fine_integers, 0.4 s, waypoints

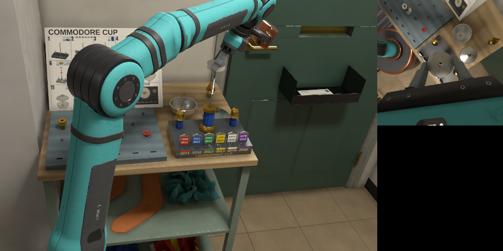R 619 -317 1071, 7 40 -92, 99 -16 0, 57. Camera -502 -244 1590, 82 0 -57, 5 -100 8
61911,-31655,107060,-21666,-18359,-4548,5663

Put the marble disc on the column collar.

62012,-31643,98373,-21666,-18358,-4556,4665
